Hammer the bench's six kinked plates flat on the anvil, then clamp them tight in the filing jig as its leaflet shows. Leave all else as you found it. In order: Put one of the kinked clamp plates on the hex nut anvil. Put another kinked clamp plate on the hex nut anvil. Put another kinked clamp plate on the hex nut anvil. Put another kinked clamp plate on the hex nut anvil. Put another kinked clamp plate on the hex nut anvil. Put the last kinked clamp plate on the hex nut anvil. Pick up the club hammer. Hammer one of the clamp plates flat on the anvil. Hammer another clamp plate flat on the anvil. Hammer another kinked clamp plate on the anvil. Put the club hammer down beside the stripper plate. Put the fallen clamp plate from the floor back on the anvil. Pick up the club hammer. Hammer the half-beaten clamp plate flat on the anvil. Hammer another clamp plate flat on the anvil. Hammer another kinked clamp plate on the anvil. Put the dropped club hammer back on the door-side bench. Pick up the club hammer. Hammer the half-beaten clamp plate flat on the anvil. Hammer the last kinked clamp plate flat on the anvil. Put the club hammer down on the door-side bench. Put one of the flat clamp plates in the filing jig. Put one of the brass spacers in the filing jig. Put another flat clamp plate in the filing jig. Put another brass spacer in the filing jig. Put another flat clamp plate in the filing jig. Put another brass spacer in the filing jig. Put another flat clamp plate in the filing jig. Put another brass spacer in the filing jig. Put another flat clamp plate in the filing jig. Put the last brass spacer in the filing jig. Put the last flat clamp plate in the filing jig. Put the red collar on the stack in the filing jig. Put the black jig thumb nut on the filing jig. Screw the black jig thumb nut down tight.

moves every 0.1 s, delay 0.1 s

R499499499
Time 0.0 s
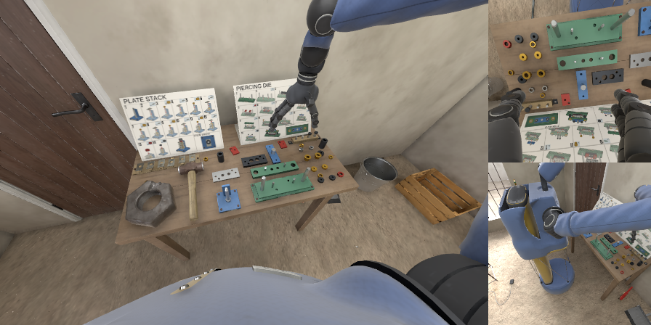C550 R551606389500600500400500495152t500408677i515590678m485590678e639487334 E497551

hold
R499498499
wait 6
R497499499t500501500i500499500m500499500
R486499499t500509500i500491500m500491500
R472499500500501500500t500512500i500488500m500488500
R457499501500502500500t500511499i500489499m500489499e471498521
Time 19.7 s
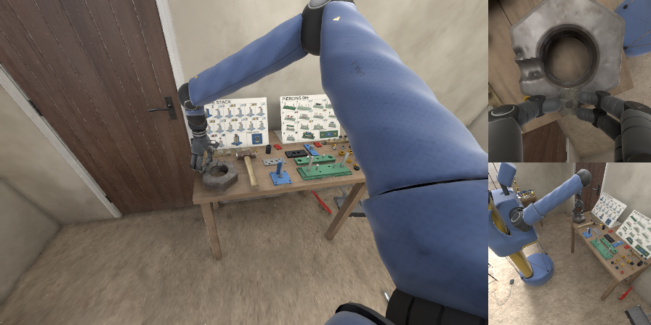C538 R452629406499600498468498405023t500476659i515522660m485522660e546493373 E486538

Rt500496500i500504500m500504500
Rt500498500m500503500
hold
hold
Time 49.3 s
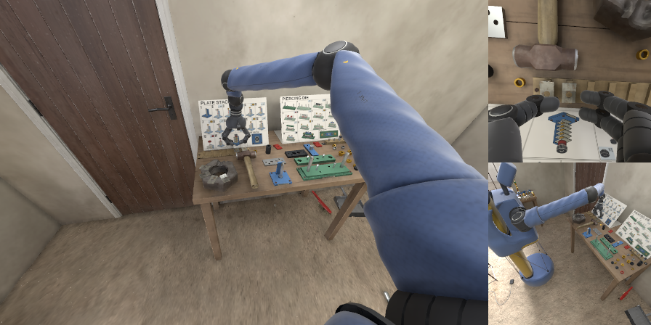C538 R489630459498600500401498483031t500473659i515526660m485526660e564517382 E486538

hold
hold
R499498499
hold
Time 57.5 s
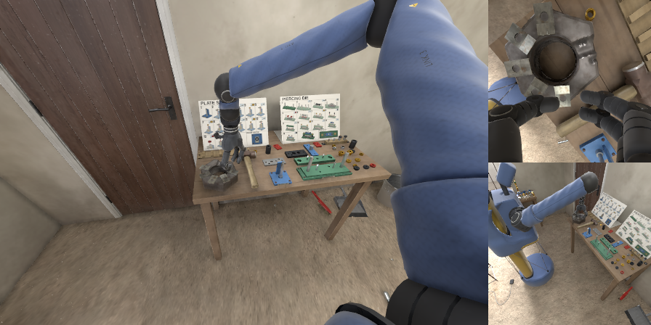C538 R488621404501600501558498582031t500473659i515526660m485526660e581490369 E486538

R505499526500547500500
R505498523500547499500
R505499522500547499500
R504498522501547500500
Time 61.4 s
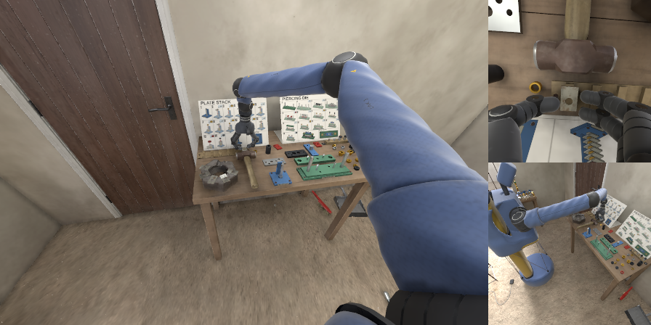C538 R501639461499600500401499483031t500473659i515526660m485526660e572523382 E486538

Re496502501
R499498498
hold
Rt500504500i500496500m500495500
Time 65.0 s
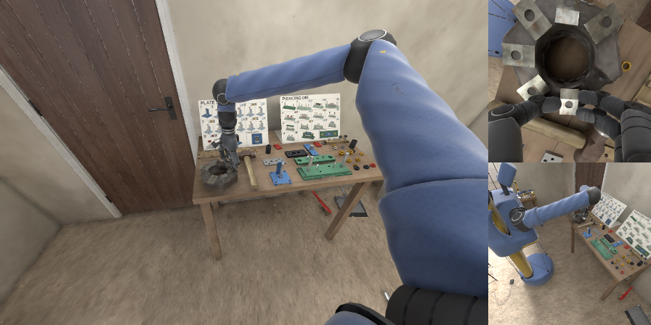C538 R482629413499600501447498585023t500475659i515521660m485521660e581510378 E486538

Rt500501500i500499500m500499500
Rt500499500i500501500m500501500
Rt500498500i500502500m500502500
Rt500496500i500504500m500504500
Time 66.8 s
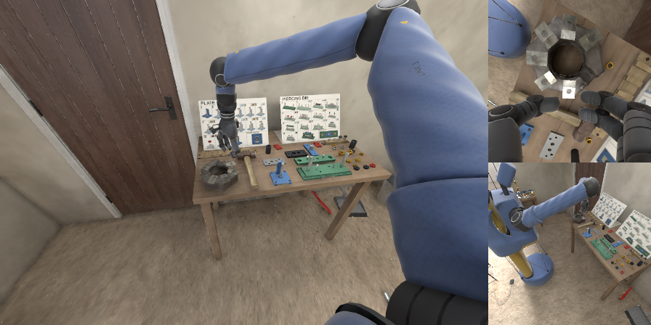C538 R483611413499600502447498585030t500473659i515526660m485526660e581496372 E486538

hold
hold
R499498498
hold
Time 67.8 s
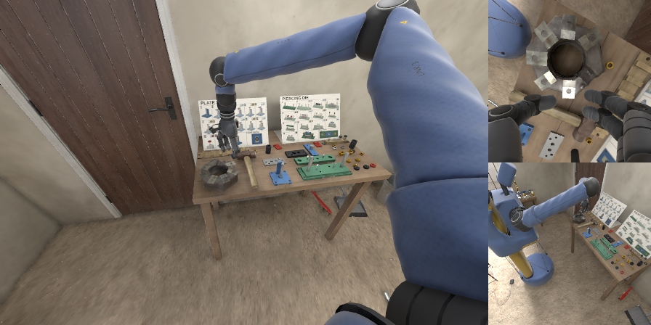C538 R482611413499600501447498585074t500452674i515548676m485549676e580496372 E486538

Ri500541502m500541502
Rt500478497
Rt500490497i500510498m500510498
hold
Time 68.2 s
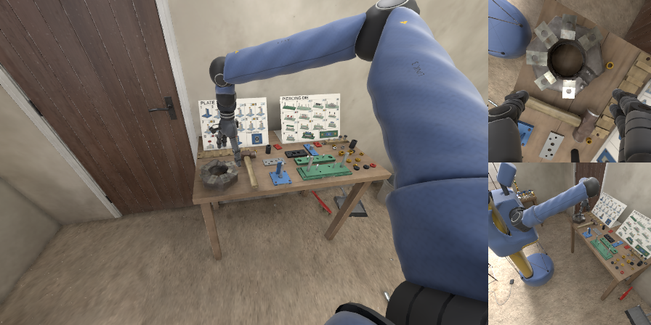C538 R482611413499600501447498585152t500411677i515589678m485589678e580496372 E486538

Rm500502500
Ri500501500
Rt500503500i500497500m500497500
R506499504501492498500t500513500i500488500m500488500
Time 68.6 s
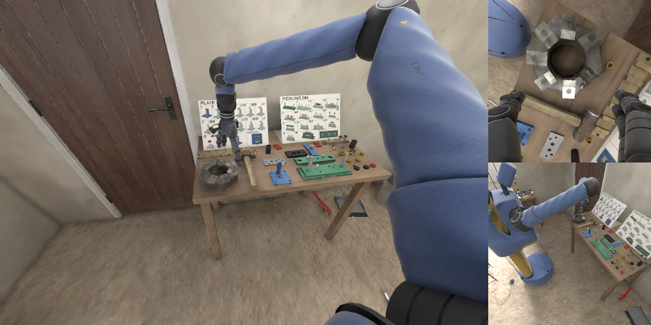C538 R482611413499600501447498585152t500409676i515590678m485590678e580496372 E486538

R515500511503482496500t500513500i500488500m500488500
R521501515505474495500t500511500i500489500m500489500e503491495
R522501515506469495500t500507500i500489500m500489500e505489494
R521500513507467495500t500506500i500489500m500489500e508489493
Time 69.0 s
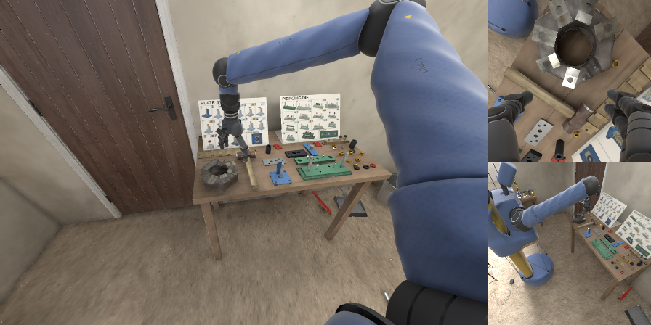C538 R492612420504600509418498557124t500425677i515572678m485572678e582492370 E486538

R519500511507468495500t500505500i500489500m500489500e511491493
R518500511508468496500t500506500i500489500m500489500e517495493
R517500511509468497500t500507500i500489500m500489500e523497492
R517501510509468499500t500508500i500489500m500489500e530500491
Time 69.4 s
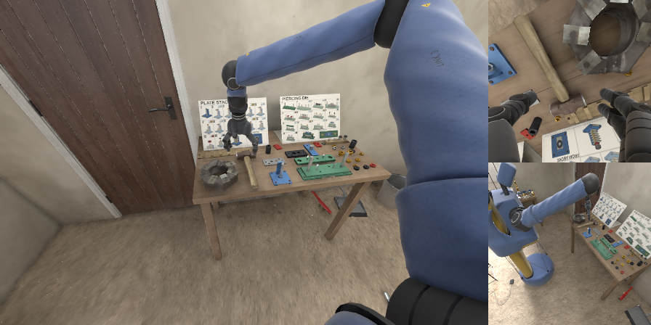C538 R498613424503598520402499519106t500431677i515560678m485561678e589489366 E486538

R516500510509467500500t500509500i500489500m500489500e538509492
R517499510509467500500t500509500i500488500m500489500e550522494
R517500509508468501500t500509500i500488500m500488500
R518501511508468503500t500509500i500489500m500489500
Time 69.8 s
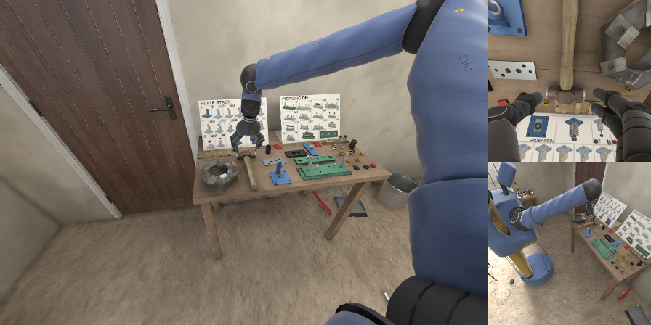C538 R505614429491595530404499472082t500442677i515546678m485547678e606494363 E486538

R516500510508467504500t500509500i500495500m500495500e554526485
R517500510508467505500t500511500i500496500m500496500e558538485
R517500511507468505500t500511500e554538484
R519501513506467506500t500501499i500496499m500495499e547533483
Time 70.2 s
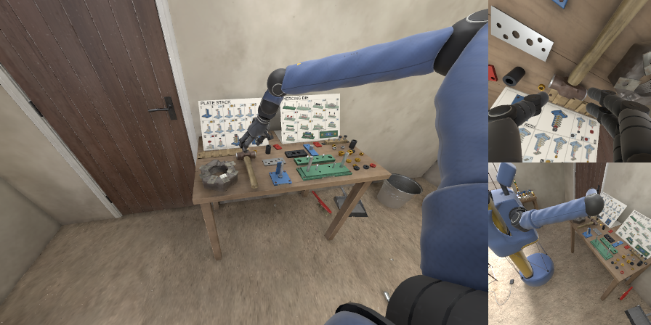C538 R511615434471591530427499431063t500455677i515540678m485541678e627506357 E486538

R518500513506467507500t500501500i500499500m500499500e538526483
R518500513505467508500t500502500i500499500m500499500e532528487
R519500513504468508500t500507500i500498500m500498500e524533493
R520501515503469508500t500504500i500501500m500501500
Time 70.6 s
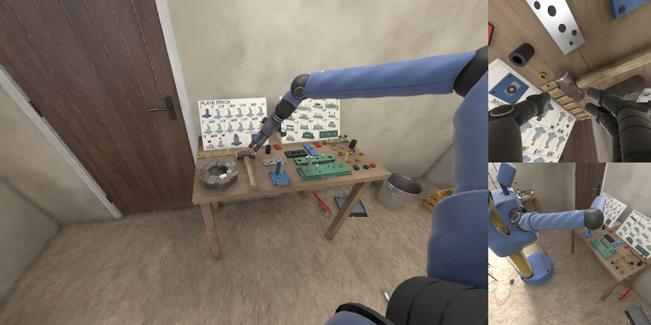C538 R519615440448584515472500404057t500459677i515538678m485538678e640517352 E486538

R520502515502470508500m500501500
R517502514501472508500
R513504513500475507500
R505510509500482505500
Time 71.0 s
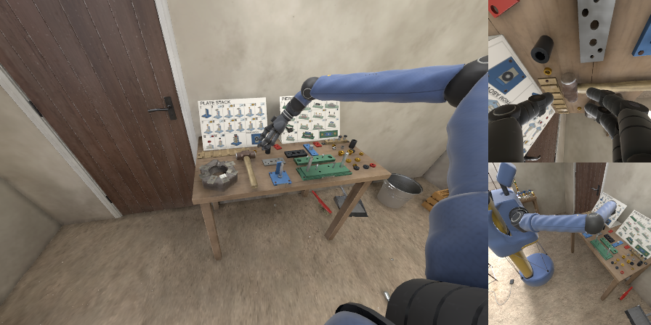C538 R526617446438578493511500401057t500459677i515539678m485539678e637521355 E486538

R497516505500491502500
R491518501
R488515498
R491508498501500500500e494504505
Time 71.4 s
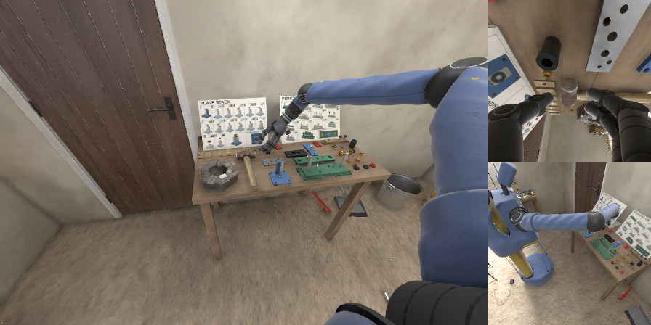C538 R523624446438578490516499401057t500459677i515539678m485539678e632524359 E486538

R496503498
hold
hold
hold
hold
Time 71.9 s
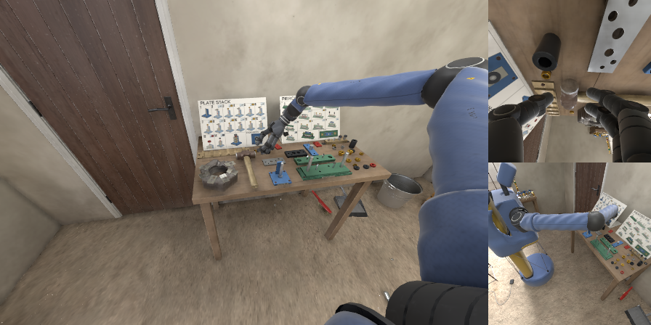C538 R522625446438578490516500401057t500459677i515539678m485539678e632523359 E486538

R493506498
R487514496
R483519495
R484517496500499500500
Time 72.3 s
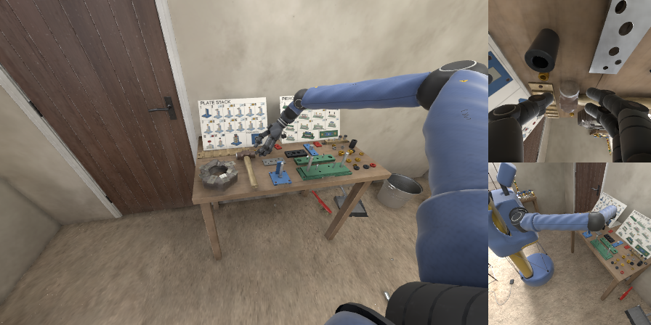C538 R517631445438578490516500401057t500459677i515539678m485539678e630526361 E486538

R487514497
R490510497
R494505497
hold
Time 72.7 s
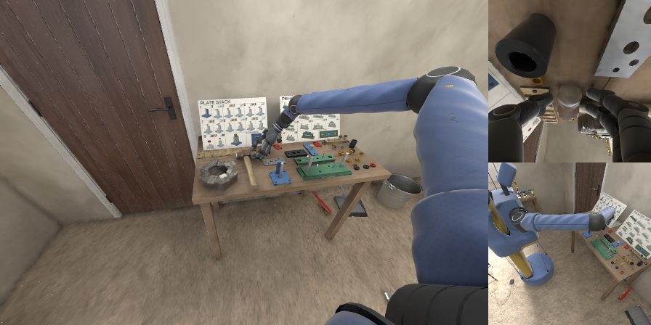C538 R514635445438578489517500401057t500459677i515539678m485539678e628529363 E486538

hold
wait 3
R500499500
hold
hold
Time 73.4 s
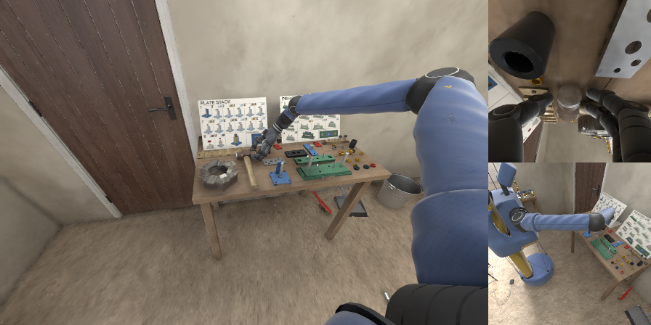C538 R514635445438578489517500401057t500459677i515539678m485539678e628529364 E486538

hold
Rt500505500i500495500m500495500
hold
Rt500505500i500495500m500495500
R499498499t500505500i500495500m500495500
Rt500505500i500495500m500495500
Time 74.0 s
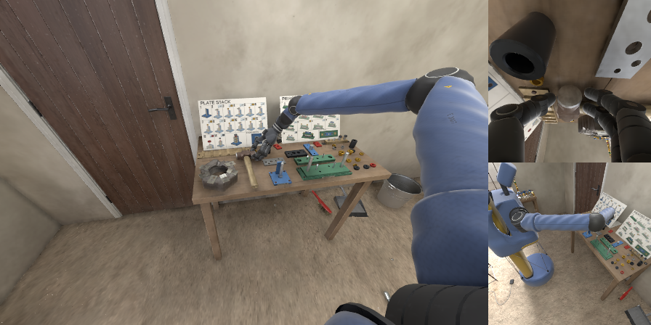C538 R514635445438578489517500401047t500464677i515535678m485535678e628529364 E486538

Rt500505500i500495500m500495500
Rt500501500i500495500m500495500
Rt500499500i500495500m500500499
Rt500506498i500496499m500496499
Rt500518495i500490497m500488497
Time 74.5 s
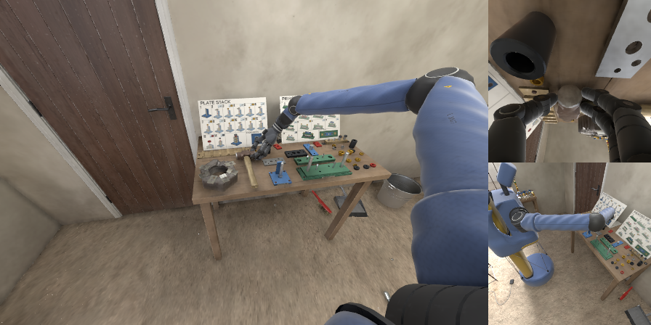C538 R514635445438578489517500401040t500467677i515529678m485531678e628529364 E486538

Rt500527490i500482494m500481494
Rt500528489i500480493m500479493
Ri500479493m500478493
Rt500527490
hold
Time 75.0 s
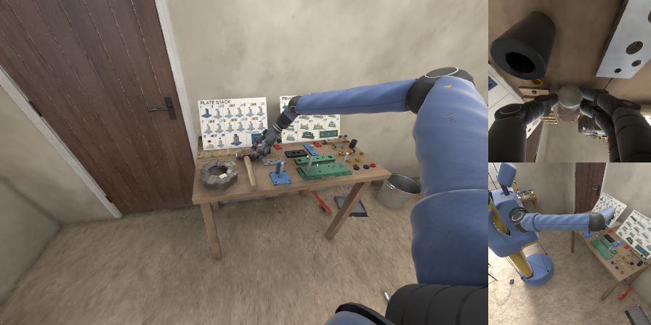C538 R514635445438578489517500401037t500470676i515529678m485530678e627529364 E486538

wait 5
R500496499501500497500
R500493499502500494500
R499487499505501490500e491485502
R500481499507501488500e492484501
R500477498509501486500e490477500
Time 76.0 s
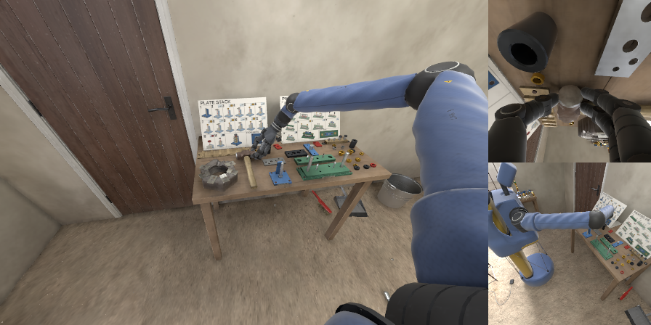C538 R515632445448585495516504401036t500470676i515529678m485530678e625523363 E486538

R500476496510501484500e486471500
R498475496510502483500e481471502
R497476496509502482500e477479506
R496477496508502481500e471479508
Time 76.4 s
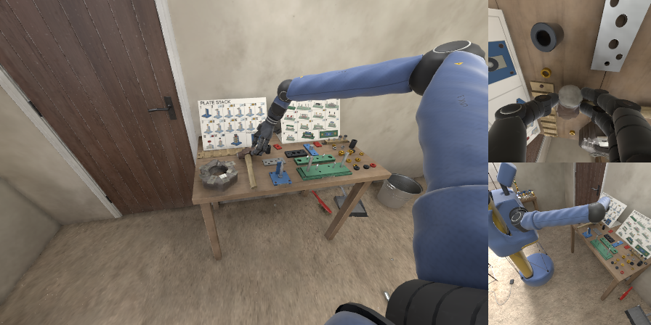C538 R515626444466594506516512402036t500470676i515529678m485529678e618512364 E486538

R495480496507502481500e463474509
R494481496507503481500e457471508
R493480495507503481500e452472508
R493483495506503481500e448475509
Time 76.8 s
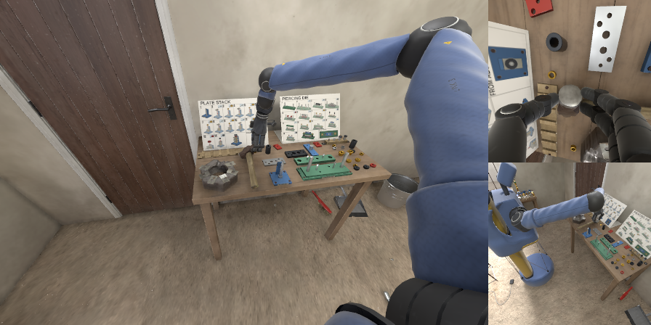C538 R514619443496599517516517403036t500470676i515529678m485529678e602500367 E486538

R491486496505503481500e439472508
R491492496505503481500e433476507
R492500497504504481500t500511496i500488497m500489497e431486508
R493502498503504482500t500506499i500492499m500492499
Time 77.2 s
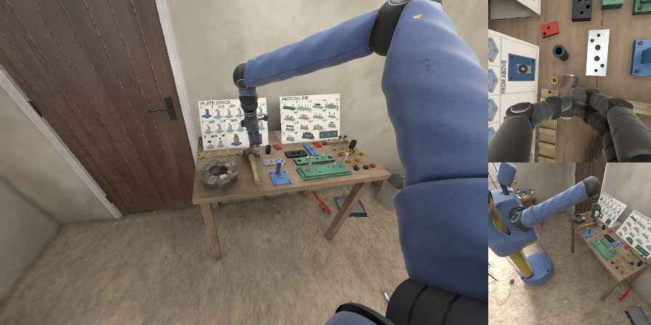C538 R512615442523595523516519403000t500496667i515509672m485509671e577490370 E486538

R494502499502503486500t500487510i500507507m500508507
R496500498501501492500t500488509i500506506m500507506
Rt500491507i500504504m500504504
R501499498t500500502i500497501m500498501
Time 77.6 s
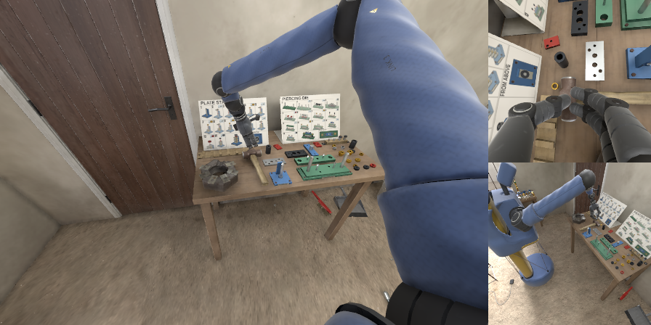C538 R512616442535591524517519403005t500486675i515513678m485514677e565490371 E486538

Rt500504500m500496500
R498498499t500505500i500495500m500496500
R500498500499500502500t500493500i500508500m500507500
R507500502497499507500t500483500i500517500m500516500
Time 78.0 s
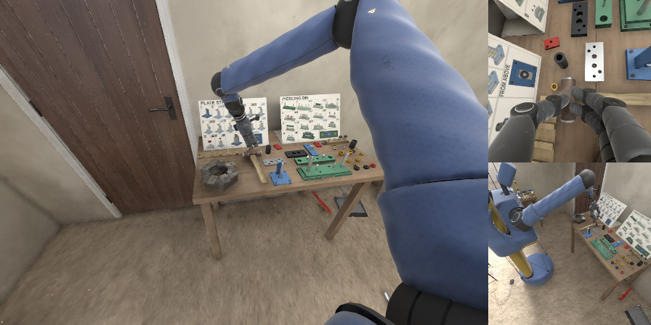C538 R511616442535591523517519403000t500489676i515509678m485510678e565490371 E486538

R514503505495498513500t500475500i500522500m500524500
R516504506494497516500t500480500i500520500m500520500
R514504506494497517500i500513500
R510503505494497517500m500505500
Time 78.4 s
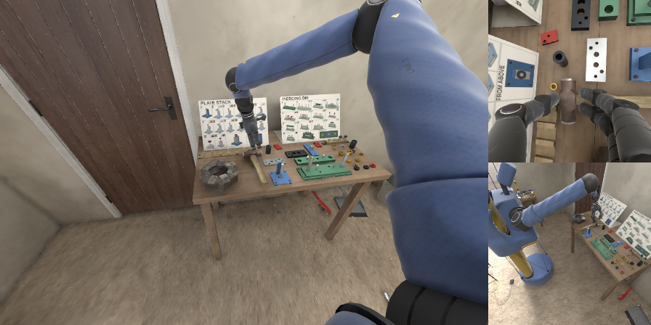C538 R516618444518597517517514402046t500464677i515532678m485533678e585495370 E486538

R510502504494497517500
R511502504493497518500e551531496
R511502505493497518500e549537496
R511503505494497518500e543536496
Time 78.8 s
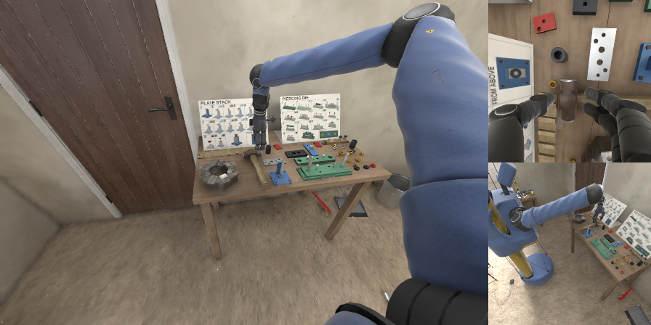C538 R520620446493599508518509402052t500462676i515536678m485536678e606505368 E486538

R511502505494498517500
R511502505494498517500
R511503504494497517500
R512504505493497518500
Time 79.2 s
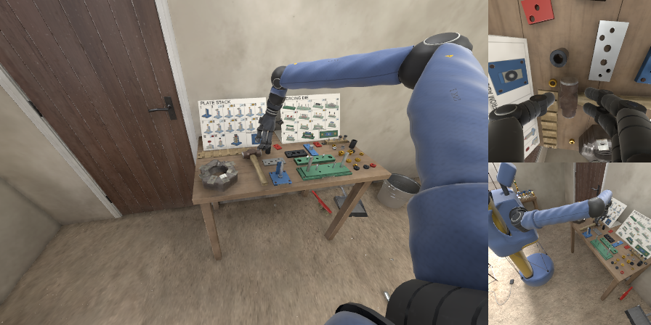C538 R524622449467594497520504402052t500462676i515536678m485536678e619516365 E486538

R513505506493497518500
R513505506494498516500
R512504505496498513500
R507502502498499507500
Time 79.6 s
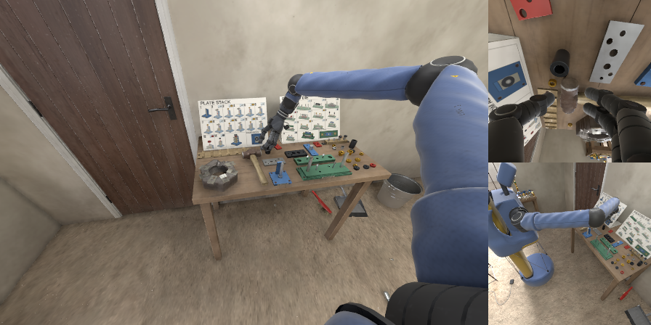C538 R529624451448584488523500403052t500462676i515536678m485536678e626526363 E486538

hold
hold
hold
hold
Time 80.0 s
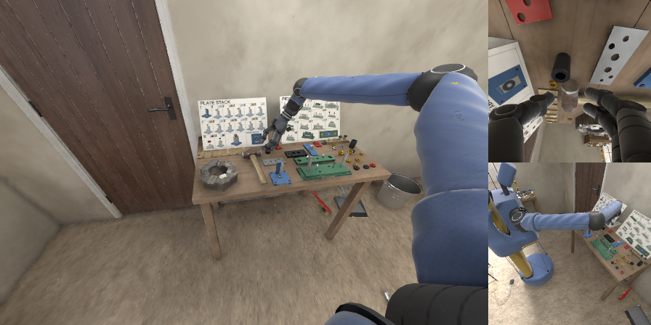C538 R529624451446583487523500403052t500462676i515536678m485536678e627527363 E486538

R494507497
R488515495500499501500
R485520494
R486519494500499500500
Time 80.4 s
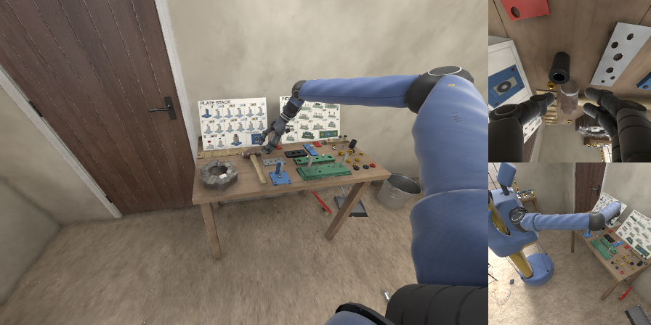C538 R526629450446583486524500403052t500462676i515536678m485536678e626530365 E486538

R489516494500499500500
R492511496
R496505497
R498501498
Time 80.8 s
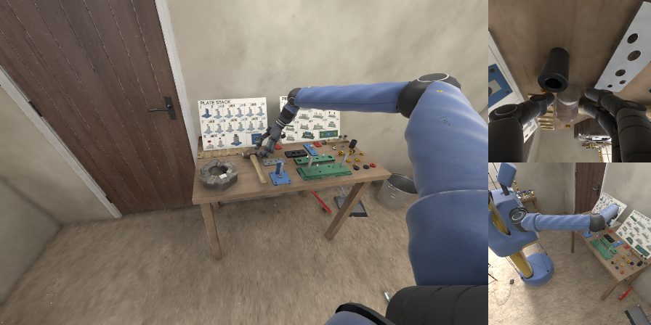C538 R522635449446583486525500403052t500462676i515536678m485536678e625533366 E486538

R499498499
hold
Rt500504500i500496500m500496500
Rt500505500i500495500
Ri500495500m500496500
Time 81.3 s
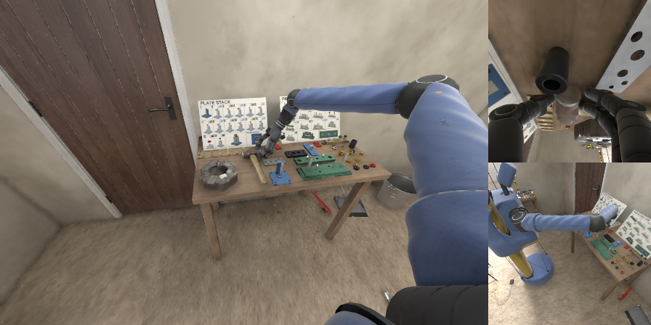C538 R522635449446583486525500403048t500464676i515535678m485534678e625533366 E486538

Rt500499500i500495500m500496500
Rt500499500i500495500m500496500
Ri500495500m500496500
Ri500495500m500496500
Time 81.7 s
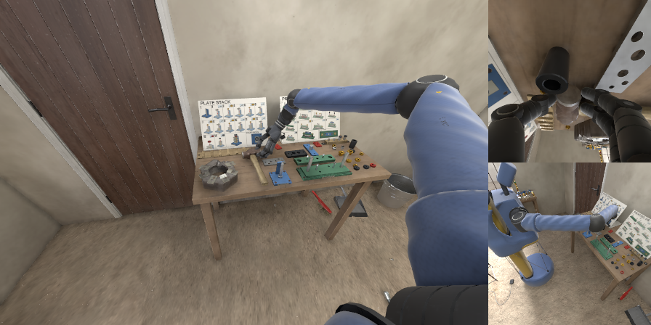C538 R522635449446583486525500403041t500464677i515528678m485528678e625533366 E486538

Ri500500499m500496500
Rt500505499i500496499m500498500
Rt500516496i500489497m500490497
Rt500525492i500481494m500483494
Rt500527491i500479493m500480493
Rt500527490i500478492m500479493
Ri500478493
hold
Rt500526491
hold
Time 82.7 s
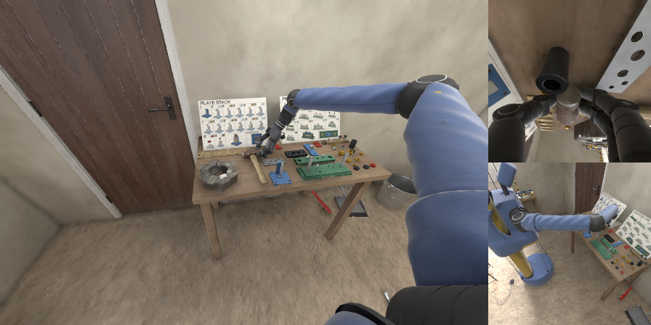C538 R522635449446583486525500403037t500467676i515526678m485527677e625533366 E486538

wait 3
R499496499502501497500
R498493499503501494500
R497487499505500492500e491483502
R496482498508500489500e489475501
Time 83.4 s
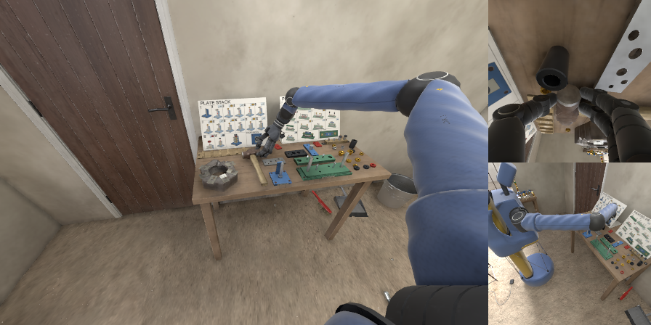C538 R522634448451587489525502403037t500467676i515526678m485527678e623529366 E486538

R494478497510501487500
R494476495511502486500
R493475494511502485500
R492473494511502484500
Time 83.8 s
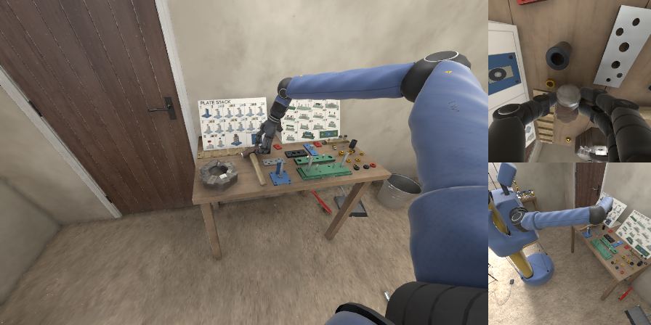C538 R520626447472596505524512404037t500467676i515526678m485527678e619518365 E486538

R490476494510503483500
R490479494509503483500
R489482494508503483500
R489484494507503483500e453474509
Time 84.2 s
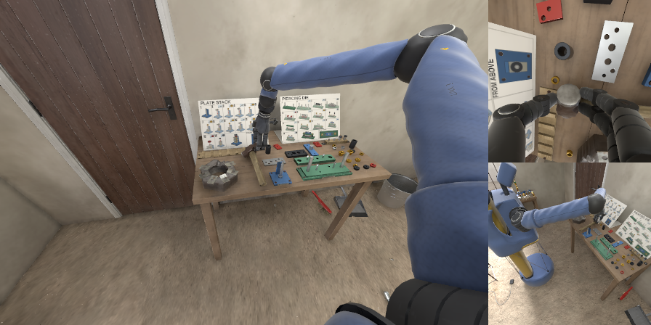C538 R517619446497598517524517405036t500467676i515526678m485527678e606506368 E486538

R488486493507504482500e447477510
R487488493507504482500e443481510
R486491494506503482500e439484509
R486494495505503482500e432482506
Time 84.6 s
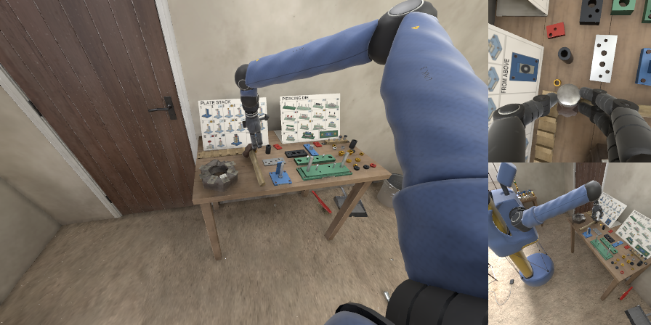C538 R513616444522594524524519405036t500468676i515526678m485527678e584496371 E486538

R487496495505503483500e428481503
R488498496505503485500e433488502
R491500497503503488500e447496501
R493500497502502492500e460498500
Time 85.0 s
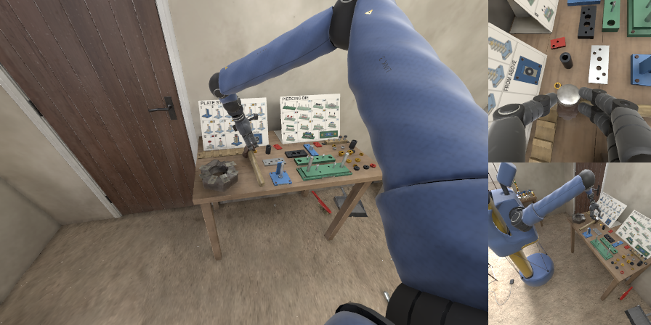C538 R510615444540588527524518405036t500467676i515525678m485527677e559490372 E486538

R497501498502501495500e477501501
hold
hold
hold
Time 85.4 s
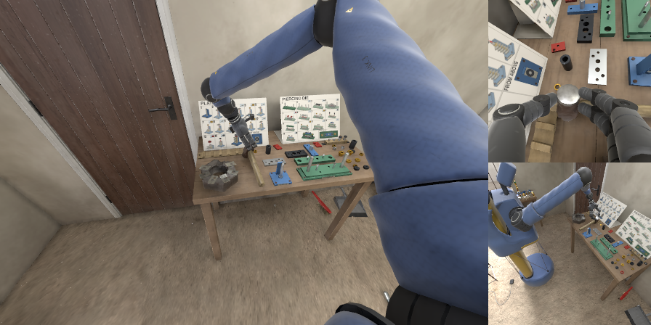C538 R509616444544586528525518405036t500467676i515525678m485527677e553489371 E486538

Rt500521493i500485495m500484495
Rt500516495i500488496m500488496
R497501498t500513496i500491497m500490497
R495501498t500511497i500492498m500492498
R491501497t500509498i500493498m500493499e488501500
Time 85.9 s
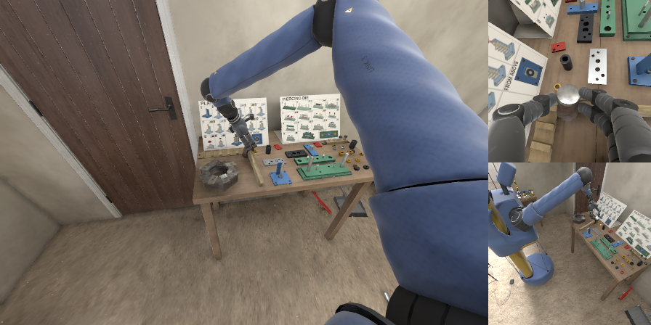C538 R509615443544585528525518405037t500467676i515525678m485527677e552489371 E486538

R488501496t500508498i500494498e483498498
R486502496t500507499i500495499m500493499e481498498
R486503496t500506499m500494499e483499499
R489504497500500501500i500495499e488502500
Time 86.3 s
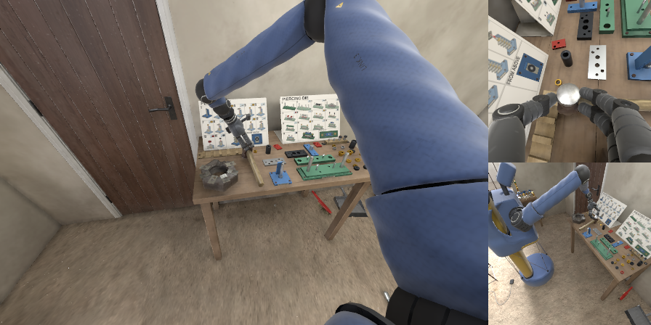C538 R503616442544585528524519405037t500466676i515527678m485526678e545486370 E486538

R494504498m500496499e494504502
R497502498m500498499e498505503
Rt500506499e499505503
hold
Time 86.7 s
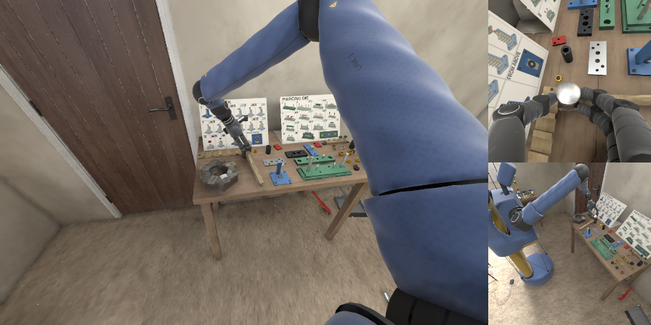C538 R502616442544585528524519405037t500466677i515527678m485526677e543486369 E486538

R500501499
Rt500505499
hold
R499496499500500500500
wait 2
